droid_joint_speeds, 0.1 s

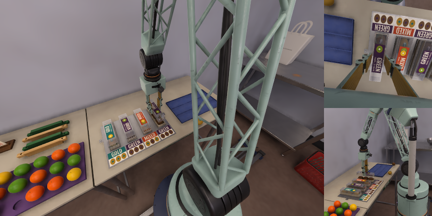R joints 5 17 136 -2 26 -3, 518 -44 961, 1 -2 -100, 0 100 -2, 48. Torso joints 63. Base. Head -30 46. Camera 49 170 1493, 60 -35 -72, -50 -87 0

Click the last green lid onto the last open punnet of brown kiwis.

[-0.01, 0.03, 0.01, 0.00, -0.03, 0.00, 0.75, 0.000, 0.000, 0.000, 0.00, 0.00, 0.00]
